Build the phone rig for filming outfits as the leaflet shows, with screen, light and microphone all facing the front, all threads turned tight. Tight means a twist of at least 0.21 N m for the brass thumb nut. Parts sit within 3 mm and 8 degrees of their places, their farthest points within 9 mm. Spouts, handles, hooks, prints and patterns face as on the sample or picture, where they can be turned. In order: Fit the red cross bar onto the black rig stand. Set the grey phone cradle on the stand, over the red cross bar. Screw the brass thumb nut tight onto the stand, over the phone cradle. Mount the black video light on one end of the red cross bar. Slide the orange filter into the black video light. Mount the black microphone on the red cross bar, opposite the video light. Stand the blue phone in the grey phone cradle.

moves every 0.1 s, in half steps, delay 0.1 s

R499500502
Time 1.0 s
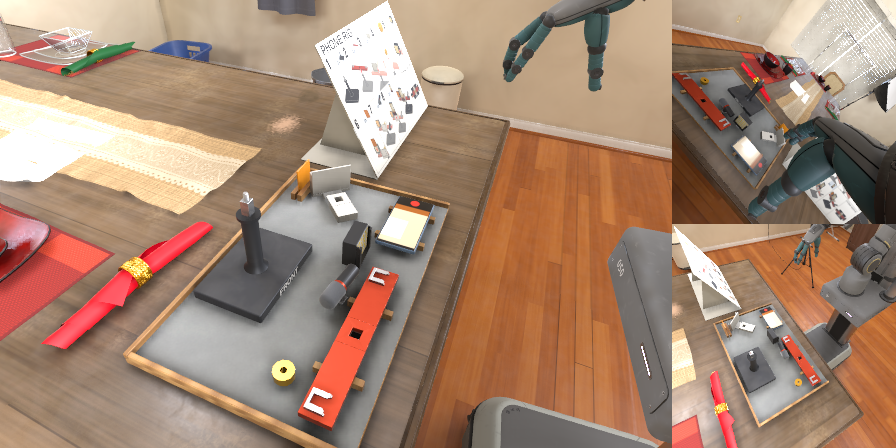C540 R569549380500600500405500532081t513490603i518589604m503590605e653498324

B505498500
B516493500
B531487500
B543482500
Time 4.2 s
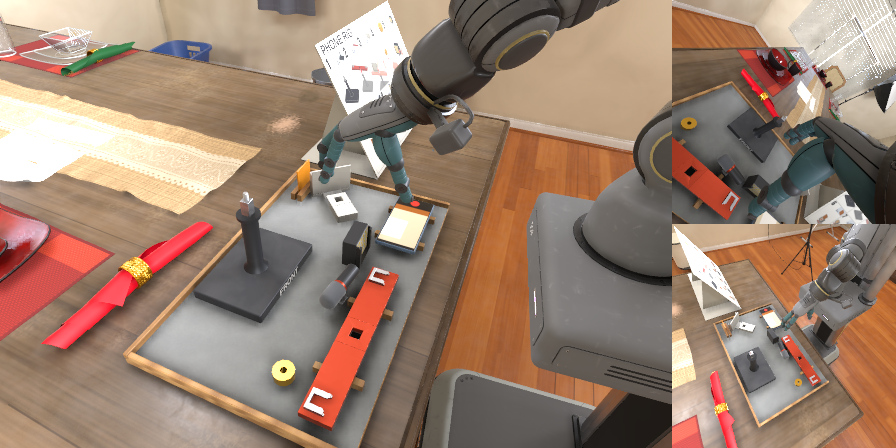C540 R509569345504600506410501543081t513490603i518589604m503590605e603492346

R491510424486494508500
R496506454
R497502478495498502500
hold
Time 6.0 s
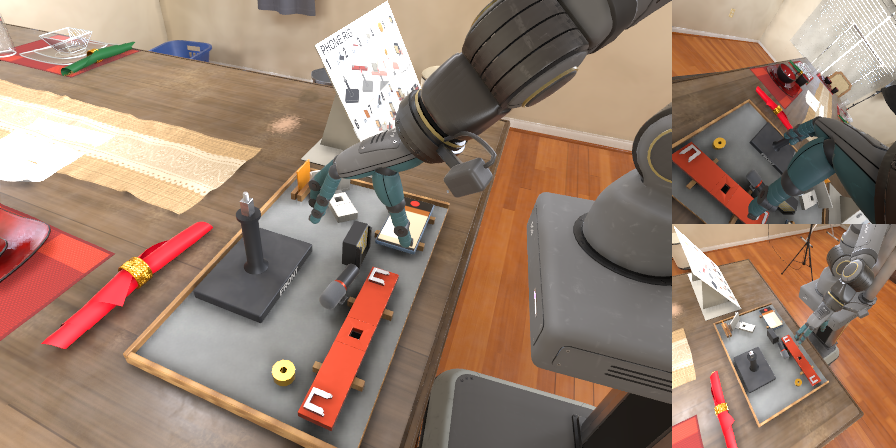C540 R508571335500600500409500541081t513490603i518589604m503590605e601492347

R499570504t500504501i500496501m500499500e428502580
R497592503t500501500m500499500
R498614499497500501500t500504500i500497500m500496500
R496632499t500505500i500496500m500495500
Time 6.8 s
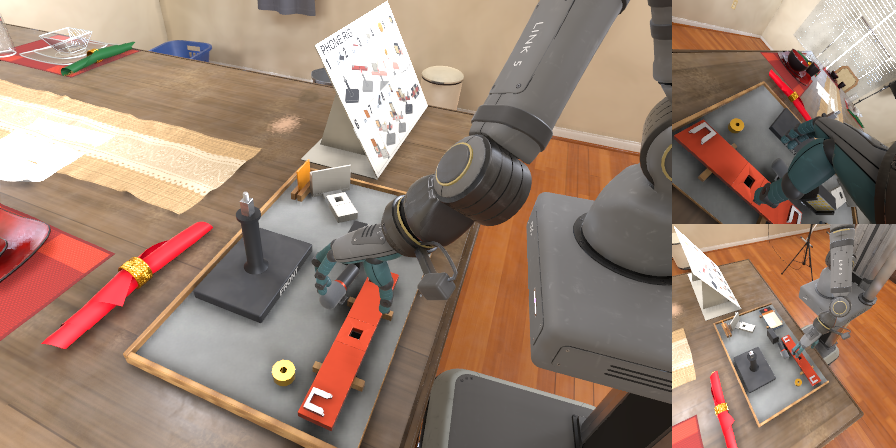C540 R508604335501600500409501541064t513503605i518578606m503579605e569503368

R500548500t500495499i500502499
R499526502m500502500
R499512502
hold
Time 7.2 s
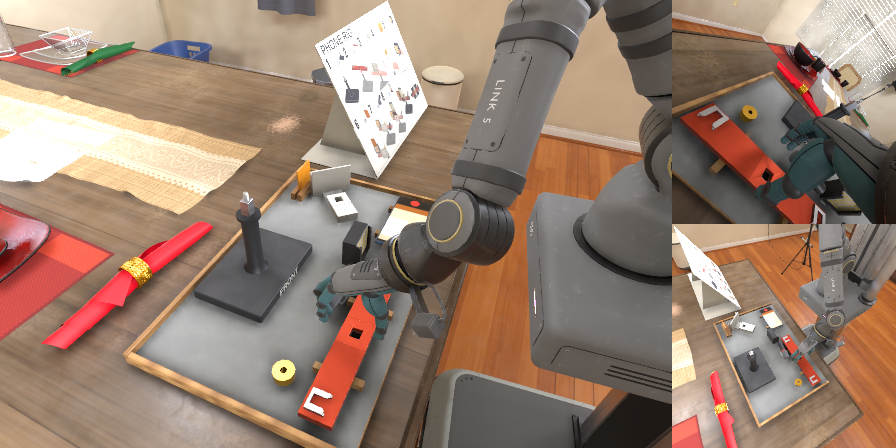C540 R508613334500600500409500541064t513502605i518578605m503578605e563507369

hold
hold
hold
R502516501t500505500i500494500m500496500
R504532499500498500500m500495500
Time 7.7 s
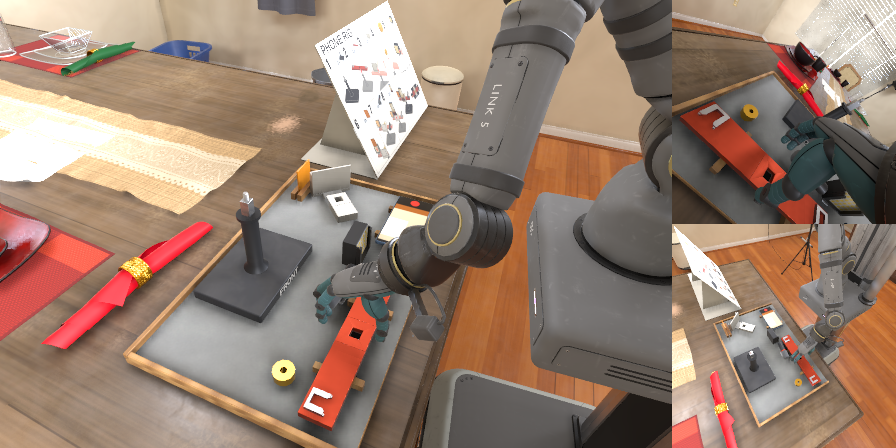C540 R508614334500600500409500541060t513503604i518575605m504576605e563507369

R504546499t500505500i500494500m500495500
R502546501t500505500i500494500m500495500
R501534503t500505500i500494500m500495500
Rt500505500i500494500m500495500
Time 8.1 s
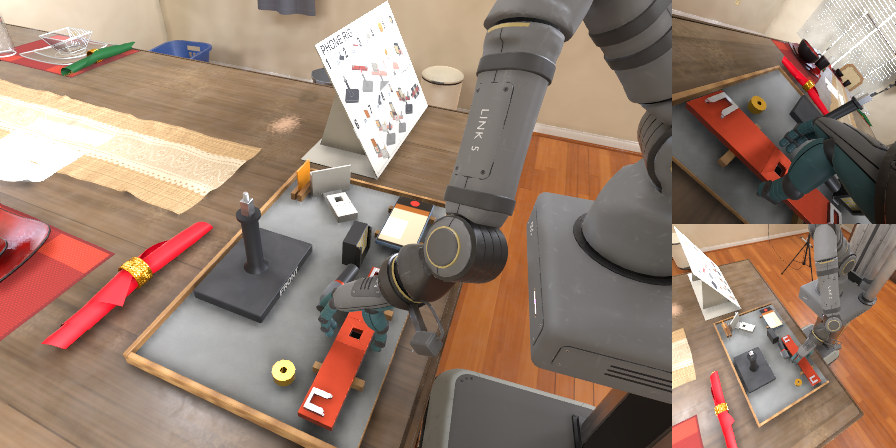C540 R508621334500600500408500540049t513508604i518569605m504571605e558512369

Rt500505500i500495500m500495500
R500500500t500505500i500495500m500495500
Rt500504500i500501500m500495500
Rt500499500i500501500m500495500
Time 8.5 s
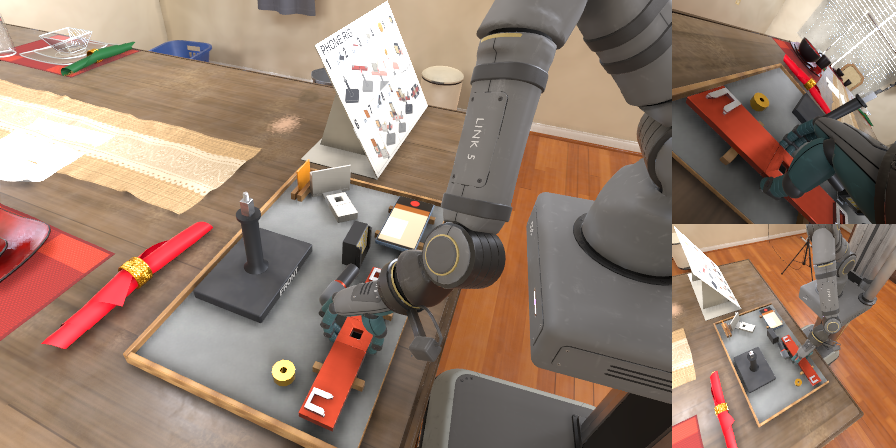C540 R508621334500600500408500540042t513511605i518566605m504565606e557512369

Rt500505500i500497500m500499500
Rt501515498i500490499m500496499
Rt502524495i500485497m500493498
Rt502525494i499485497m500492497
Rt502526493i499483496m500490497
Rt502525494
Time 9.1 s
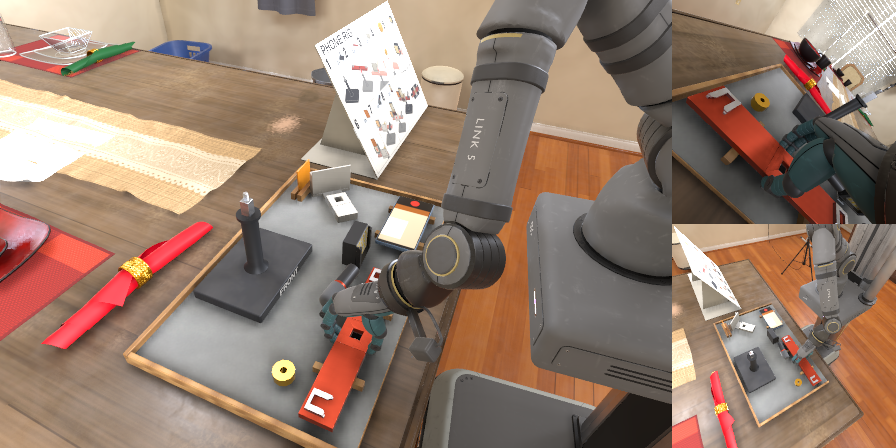C540 R508621334500600500408500540038t513513604i518564605m503565605e557512369

R499488502
R499470502
R496438505
R493404508
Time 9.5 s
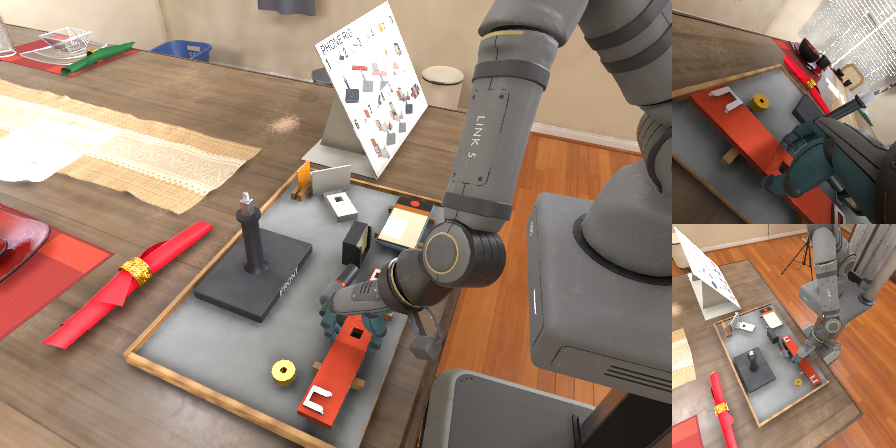C540 R508619334500600500408500540038t513513605i517564605m503564605e560510369

R480378518e592432498
R467368531e596438499
R446376548
R424394564
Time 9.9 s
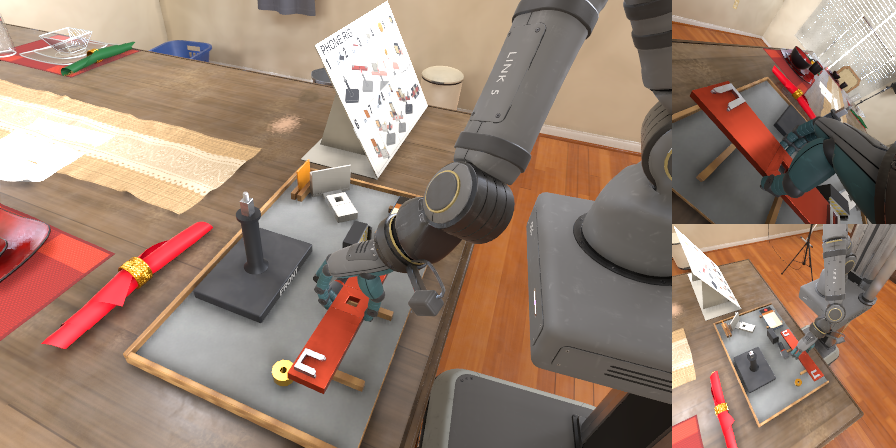C540 R503598339500600500408500540038t513513605i517564605m503564605e574499368

R408414577
R398426586
R394434591
R394436593e466536552
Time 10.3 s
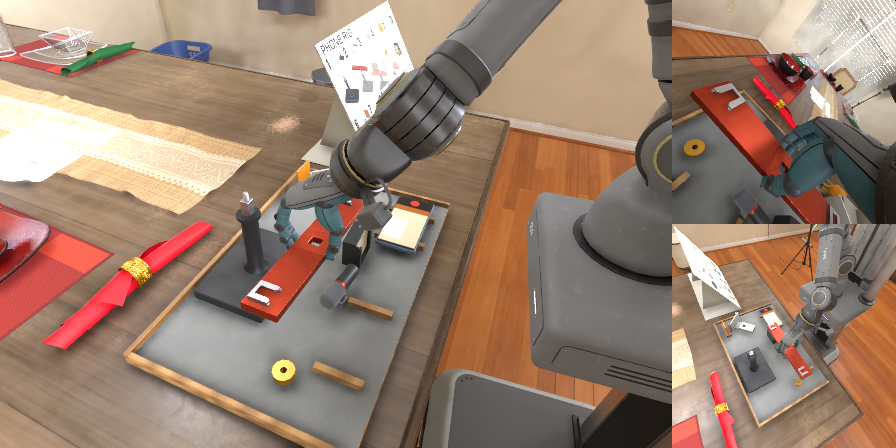C540 R490586349500600500408501540038t513513605i517564605m503564605e575500373

R397448590e458544551
R406464583e454548545
R425486566t501525494
R453508542
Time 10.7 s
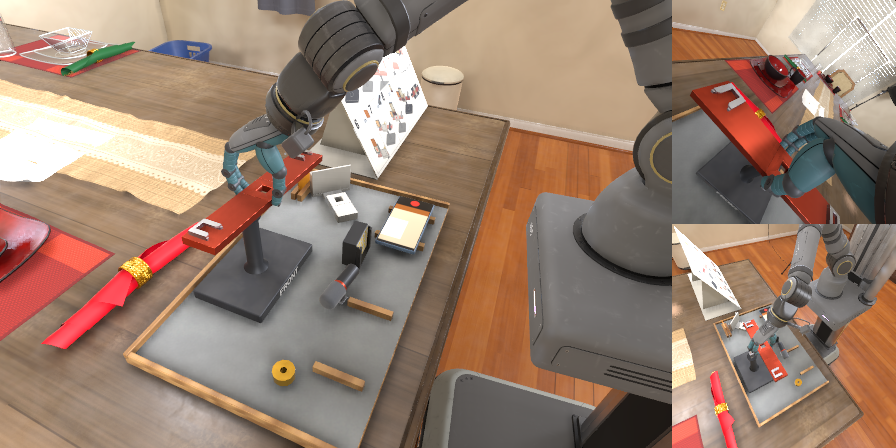C540 R474579364501600499408501540038t513513605i517564605m503564605e568508381

R475520523
R490518509
R496510505
R499504502
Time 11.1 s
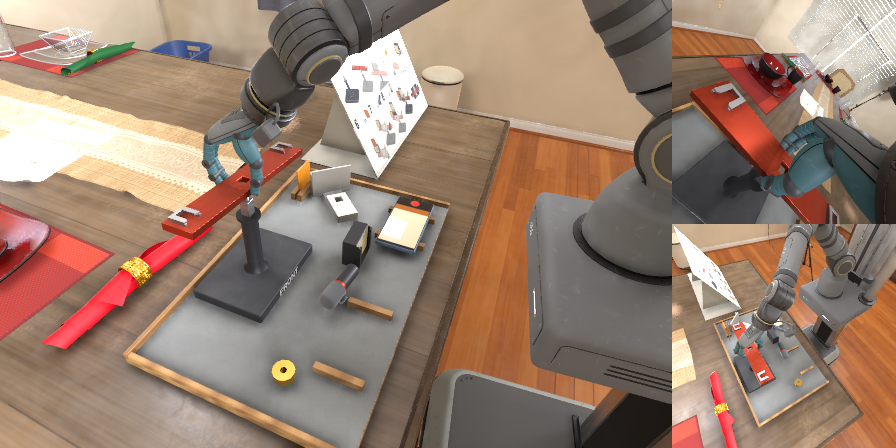C540 R469581368500600500408500540038t513513605i517564605m503564605e565510382

hold
hold
hold
hold
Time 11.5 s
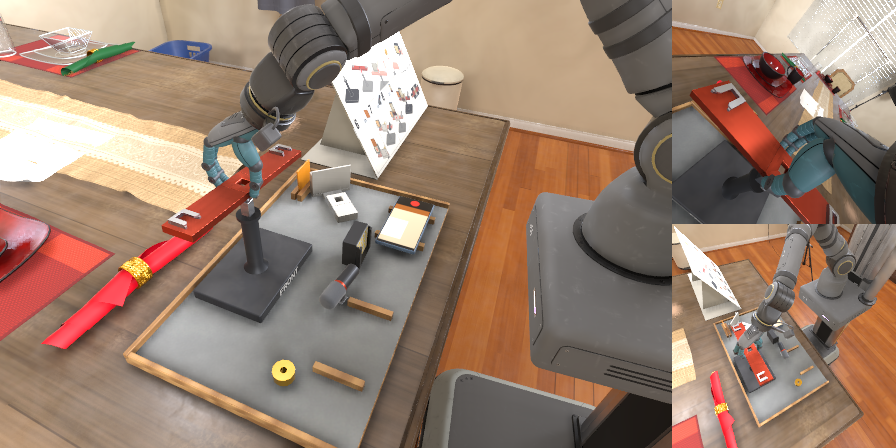C540 R469582368500600500408500540038t513513605i517564605m503564605e565510382

hold
hold
R502496501
hold
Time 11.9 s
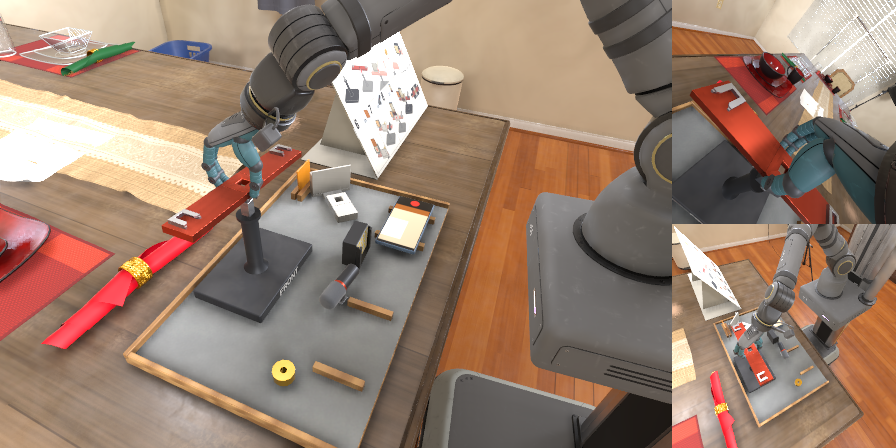C540 R469582368500600500408500540038t513513605i517564605m503564605e565510382

hold
R503498499t500525494
R503500499504500499500
R501504498508500496500
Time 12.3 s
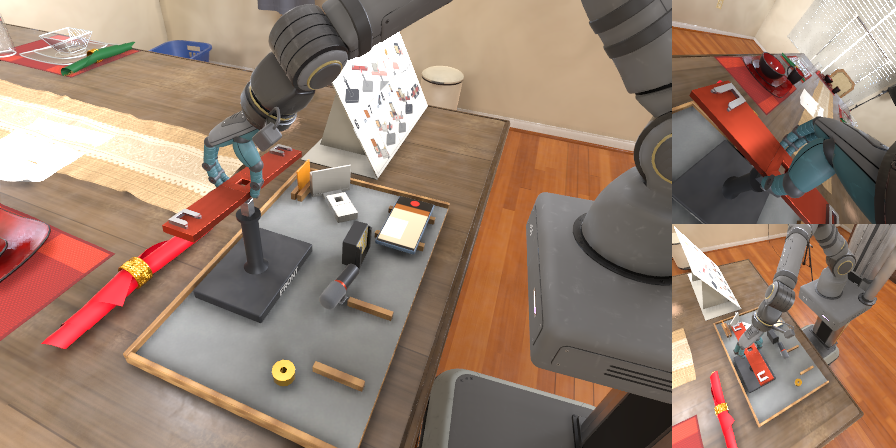C540 R469582367500600500408500540038t512513604i517564605m503564605e565510382

R501506498510498495500
R501506498511498493500
R501508498510498495500
R501514498508500496500
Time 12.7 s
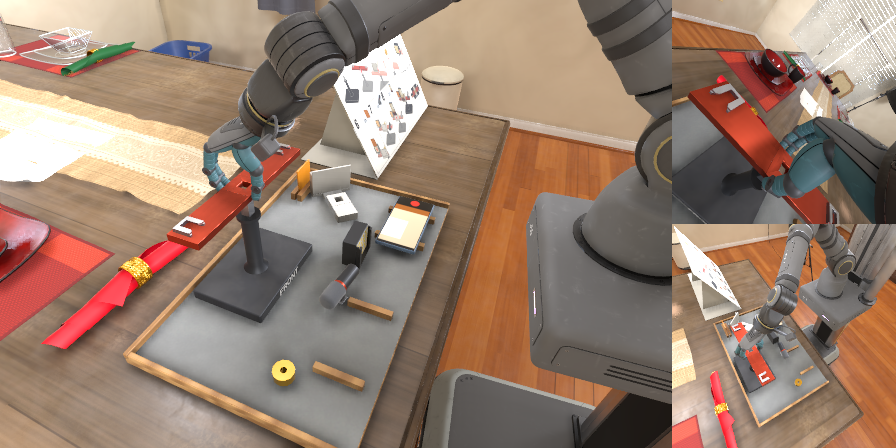C540 R469584367503600507408501539038t512513604i517564605m503564605e564511380

R501518498505500498500
R503520499
R502520501
R501524503502498501500
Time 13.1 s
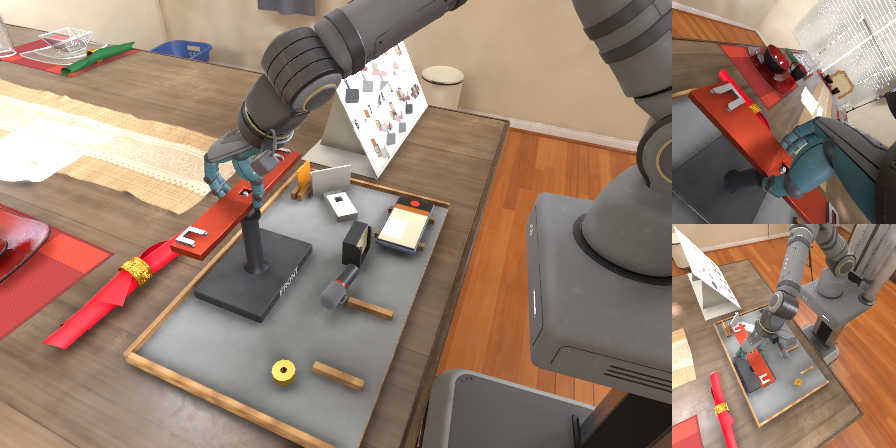C540 R469587367504600508408501539038t512513604i517564605m503564605e562512380

R500528500500496500500
R502530501
R502526501500496500500
R502518501
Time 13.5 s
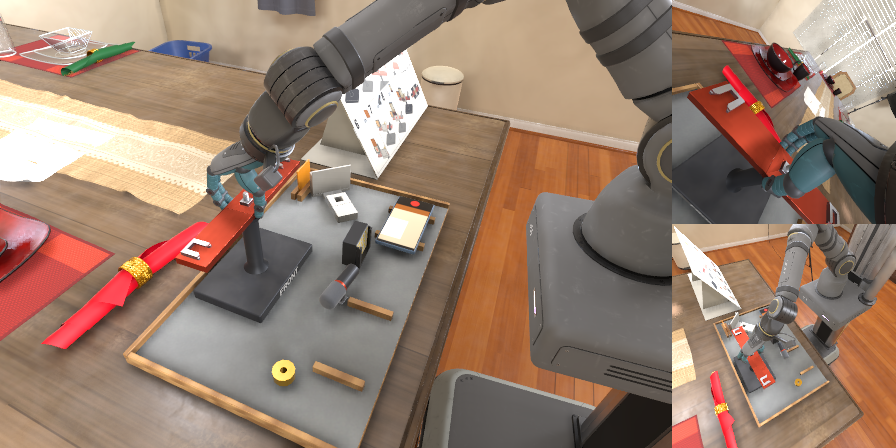C540 R469592367504600509407501537038t512513604i517564605m503564605e561513380

R502512501
Rt503525494
hold
hold
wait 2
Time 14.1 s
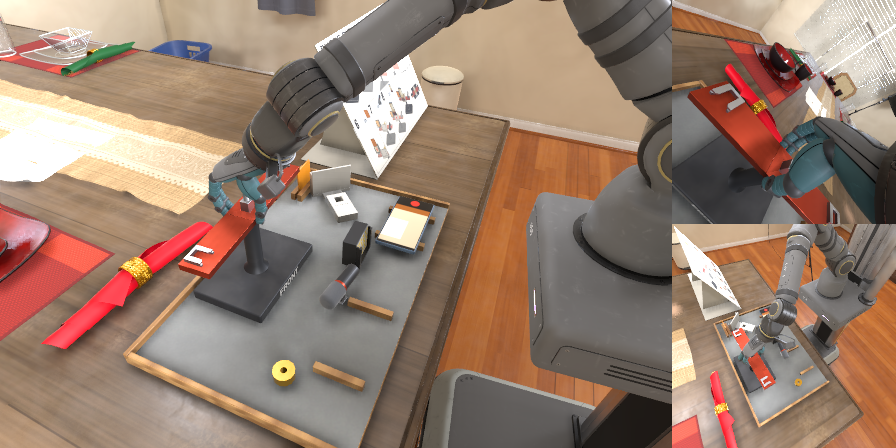C540 R469593367504600509407500537040t512512605i517565605m503565606e561513380

R500498500t501513498i500491499m500495499
R500496500t499500500i500499500m500499500
Rt500499500i500501500m500501500
R502494501t500499500i500502500m500502500
R502478501t500499500i500502500m500502500
R501460503500498500500t500498500i500502500m500503500e514490507
R505436508500490500500t501492500i500508500m500507500
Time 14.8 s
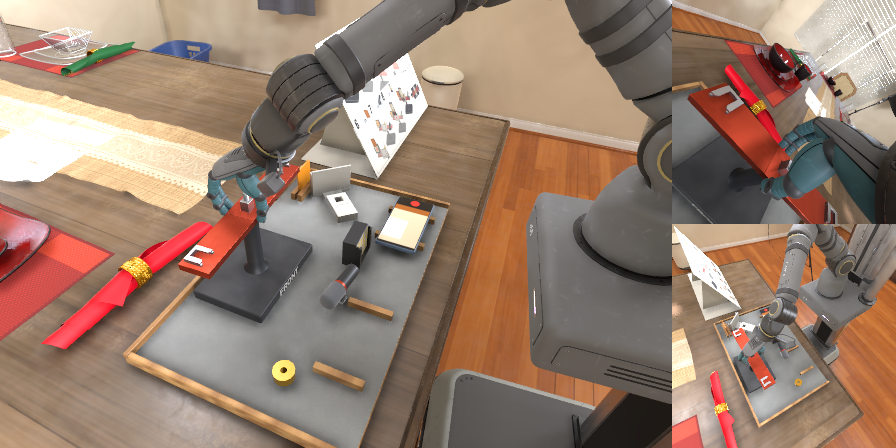C540 R469590367504600509407500536044t512511605i517567605m503568606e561513380

R511424517498478499500t501488500i500513500m500512500
R524432528498462499500t501485500i500517500m500516500
R532450540498446499500t500486499i500511500m500514500
R540474549498432499500i500507499m500509499e565506579
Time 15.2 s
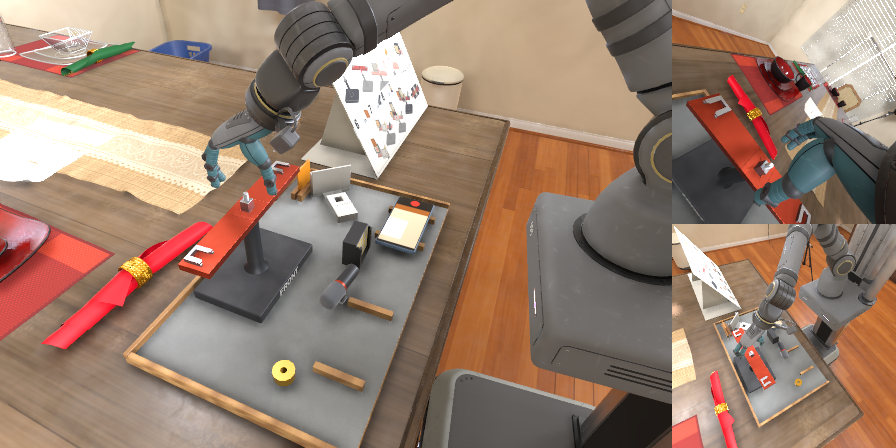C540 R472580370503600509402501519077t512495605i518585606m503584606e569509385

R541492556496424499500
R544506559496420499500
R546512561496418501500
R546516561496418501500
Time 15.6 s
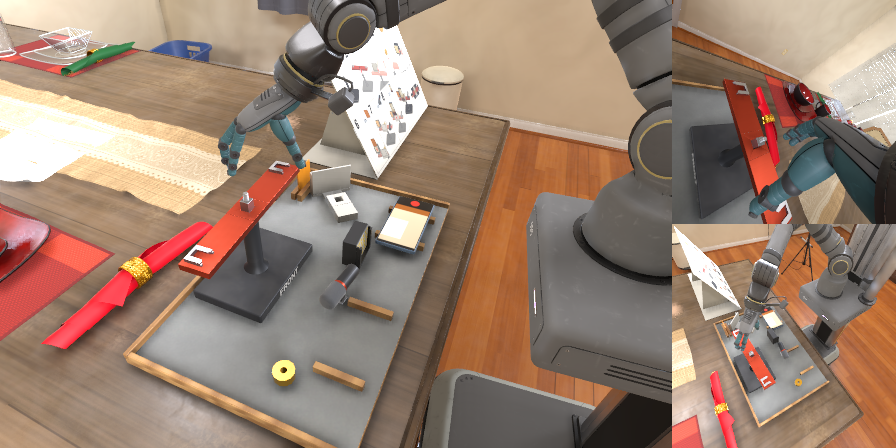C540 R480580379501600507403502476081t512491604i518587605m503588605e579516401

R544518561496418501500
R544522559496418501500e524612573
R545522557498416499500e510606553
R547524558498416499500
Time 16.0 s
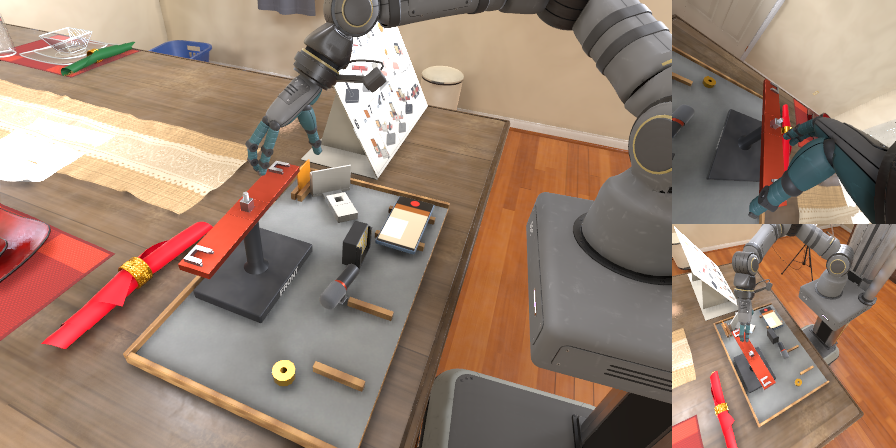C540 R487583388498600504423501436081t512491604i518587605m503588605e584533415

R546524560499416497500
R545524557497418497500
R545524557499418496500
R543526556499418496500
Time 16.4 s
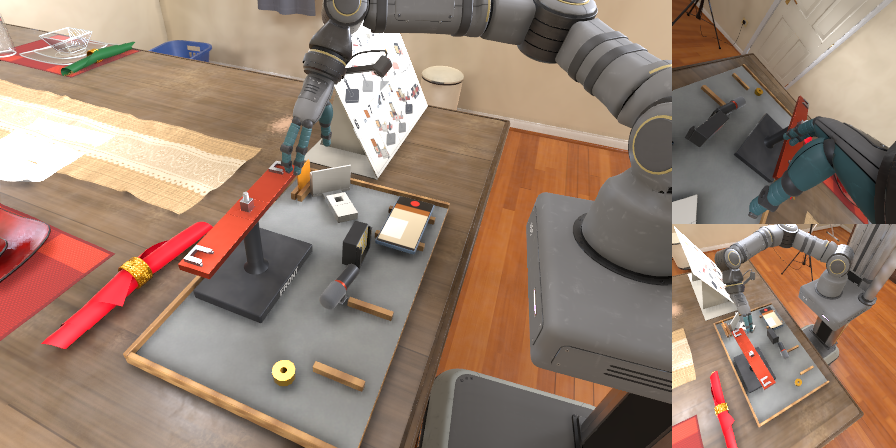C540 R495587399497600501466500406081t512491604i518587605m503588605e581544417

R545528557499418496500
R544536554499418496500
R544546554499420496500
R538562548501428496500e456536480
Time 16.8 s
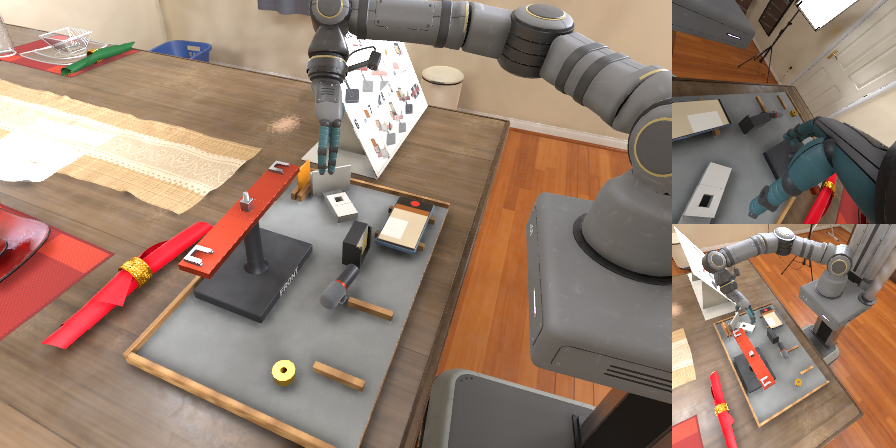C540 R502593407498600499505500400081t512491604i518587605m503588605e574549415

R532574541501438496500
R522572527503458497500
R512560515
R504538506
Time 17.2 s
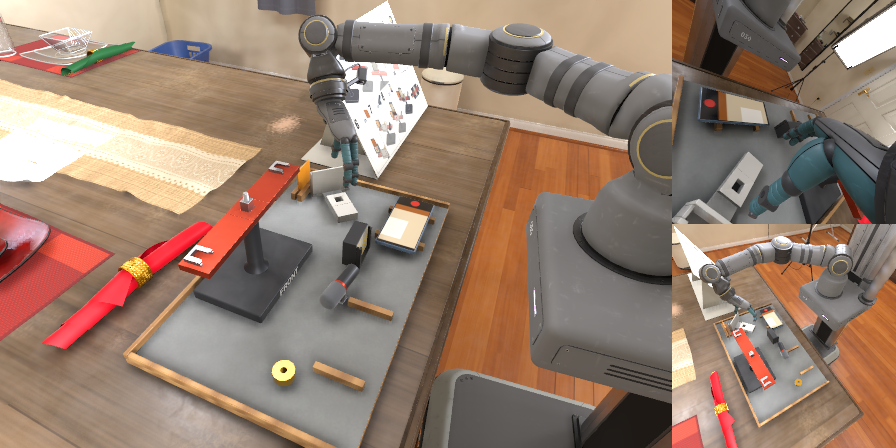C540 R506604412500600499532500405081t512491604i518587605m503588605e569554412

R501522503
R500510500
R500504500500500500500
hold
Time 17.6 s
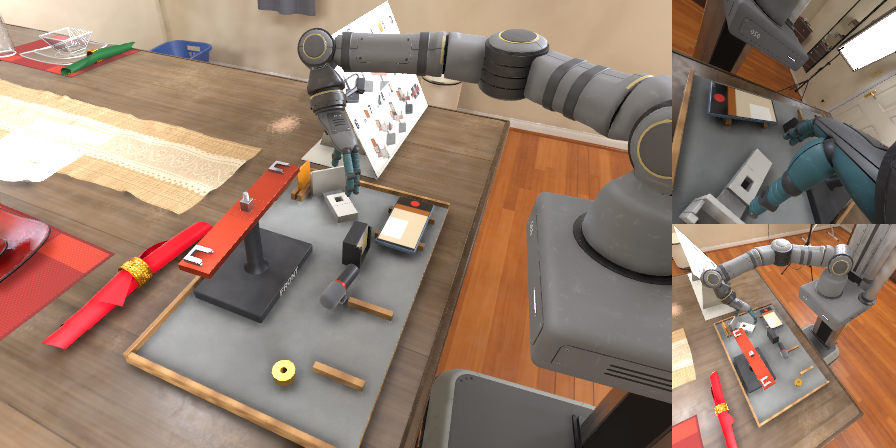C540 R506607412500600500533500406081t512491604i518587605m503588605e569556412

hold
hold
R498516499500498500500
R499534497
R499556497
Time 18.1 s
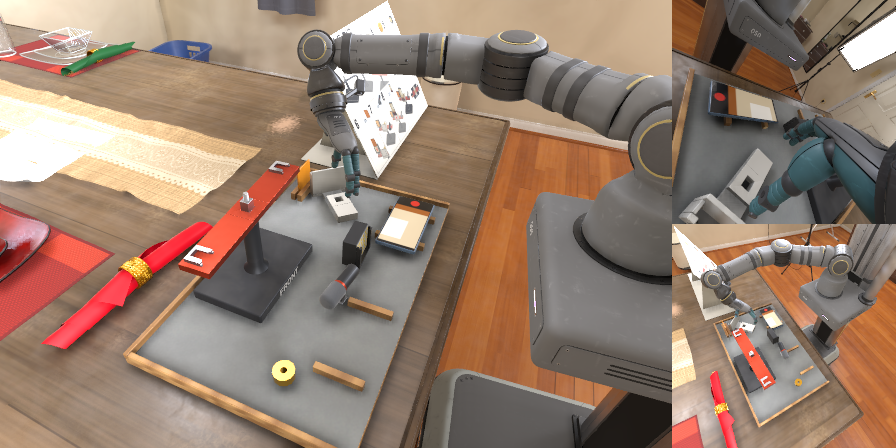C540 R506609412500600500534500406081t512491604i518587605m503588605e568557412

R501566498
R500566500
R500556500
R500536500
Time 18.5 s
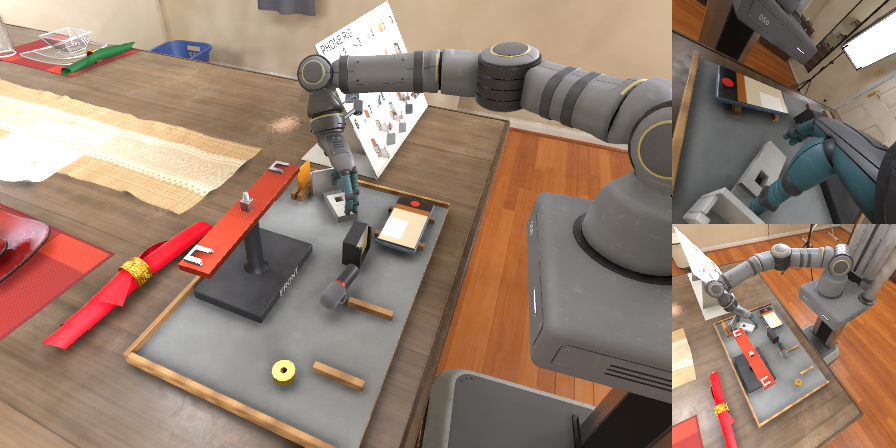C540 R506620412500600500534500406081t512491604i518587605m503588605e567561411

hold
R500506500
hold
hold
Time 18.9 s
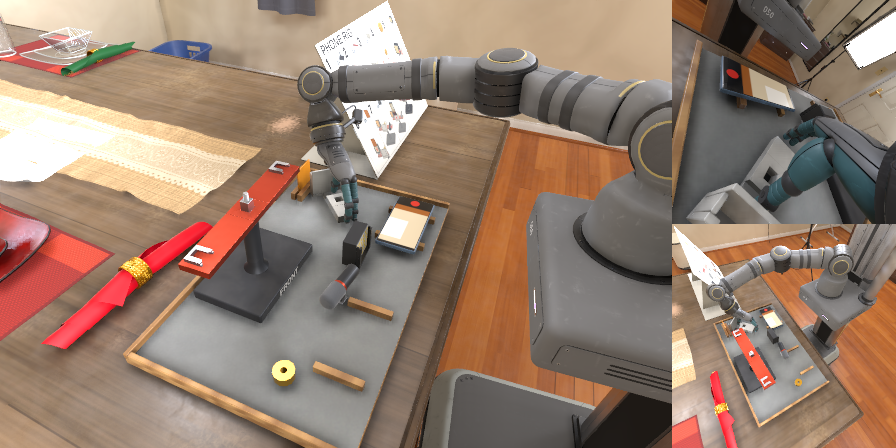C540 R506622412500600500534500406081t512491604i518587605m503588605e567562411

hold
R500504500t501508501i500494501m500494501
R500506500
R500506500i500494500m500495500
Rt500504500i500497500m500496500
Rt500504500i500497500m500496500
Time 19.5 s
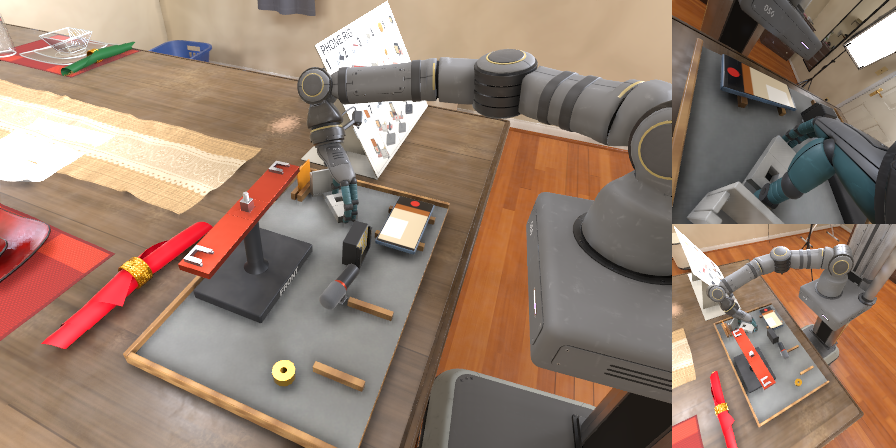C540 R506623412500600500534500406069t513499605i517580605m503581605e567562411

Rt500499500i500496500m500495500
Rt500499500i500501500
Rt500512501i500495501m500498500
Rt501526500i500487501m500496500
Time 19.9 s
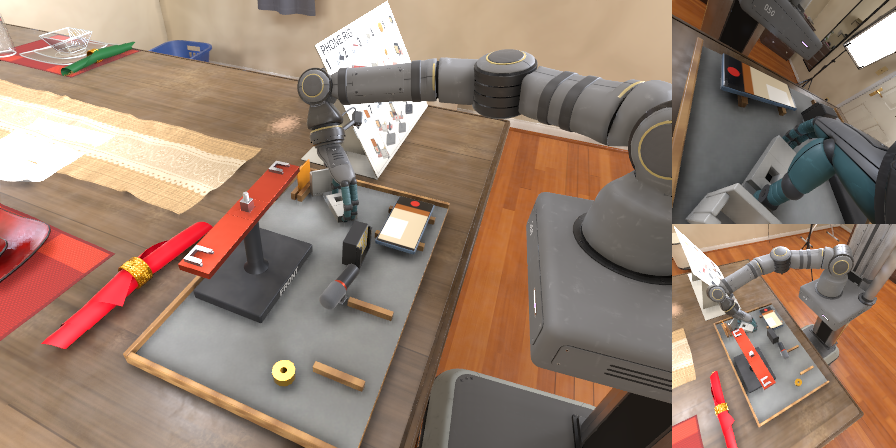C540 R506623412500600500534500406066t513500605i517579606m503579606e567562411

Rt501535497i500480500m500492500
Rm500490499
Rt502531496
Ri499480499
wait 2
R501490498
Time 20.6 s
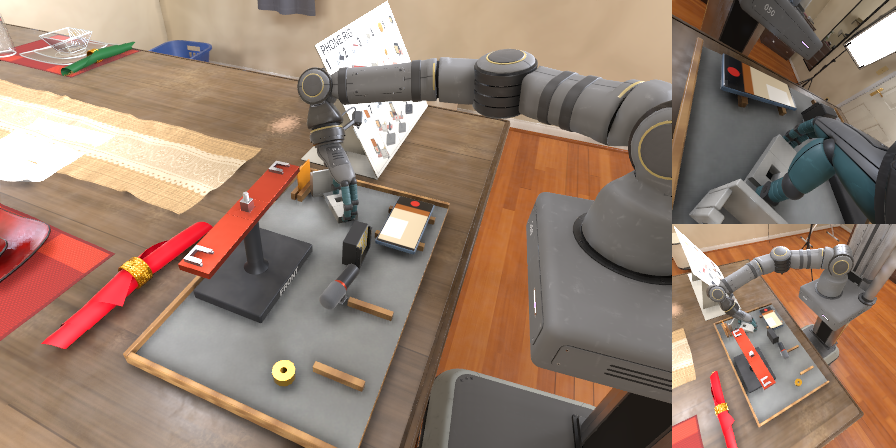C540 R506623412500600500534500406064t513502605i517578606m503579605e567562411

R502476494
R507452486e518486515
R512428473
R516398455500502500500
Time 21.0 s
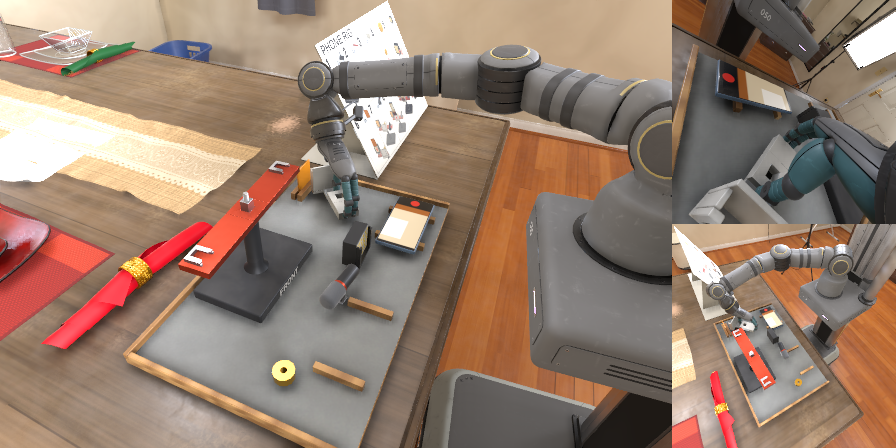C540 R507617410500600500534500406064t513502605i517578605m503579605e570560413

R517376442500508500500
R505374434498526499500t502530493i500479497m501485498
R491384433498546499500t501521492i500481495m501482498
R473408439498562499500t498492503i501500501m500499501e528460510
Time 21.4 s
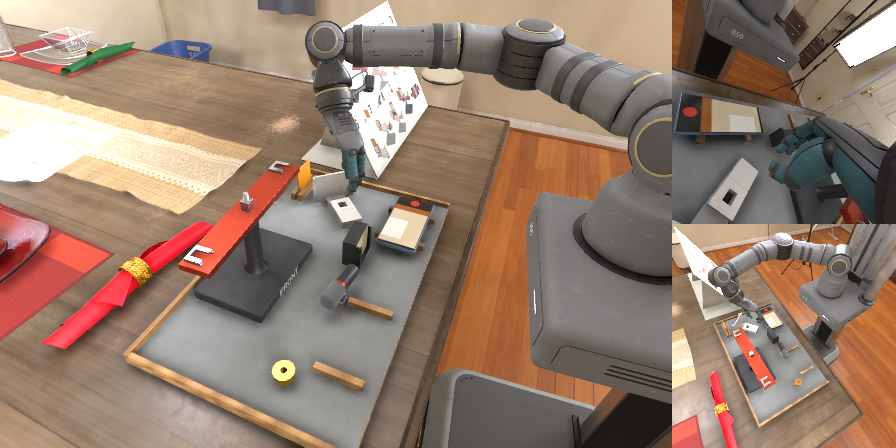C540 R508597400500600500523500403008t515537599i517553603m504562604e577550416

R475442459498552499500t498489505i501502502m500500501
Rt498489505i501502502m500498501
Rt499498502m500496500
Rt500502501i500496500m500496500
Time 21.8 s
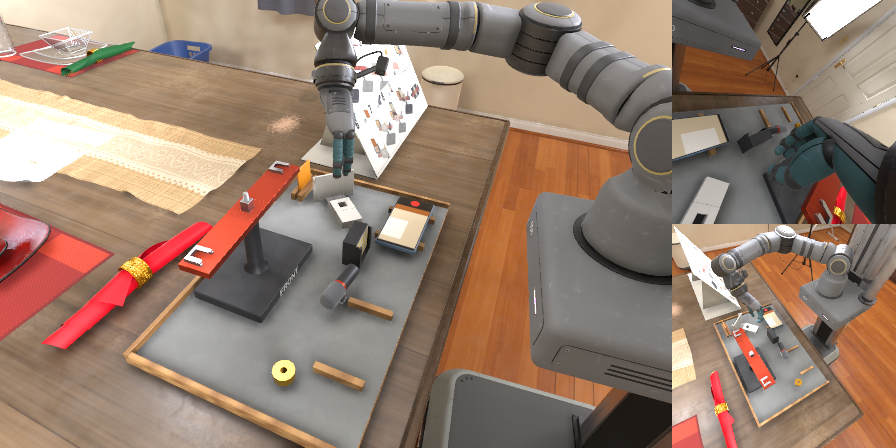C540 R505590395500600500500500400016t513527604i518552605m504559605e579547417

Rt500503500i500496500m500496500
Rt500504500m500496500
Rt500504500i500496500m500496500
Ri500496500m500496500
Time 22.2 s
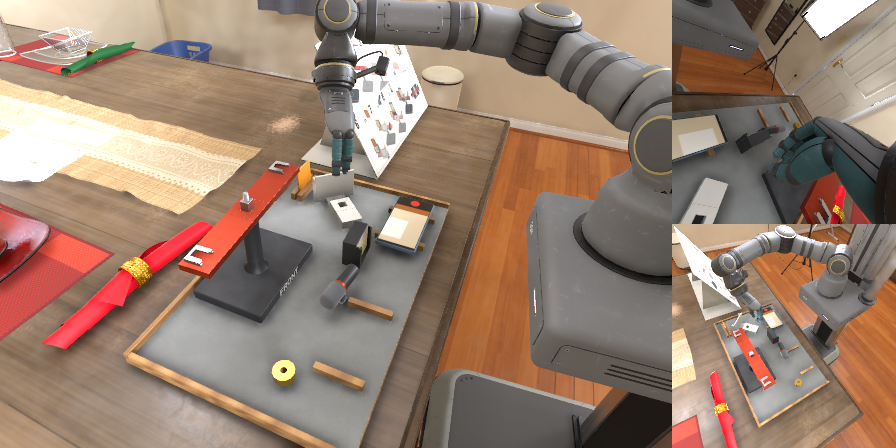C540 R505590395500600500500500400008t513531604i518549605m504555605e579547417

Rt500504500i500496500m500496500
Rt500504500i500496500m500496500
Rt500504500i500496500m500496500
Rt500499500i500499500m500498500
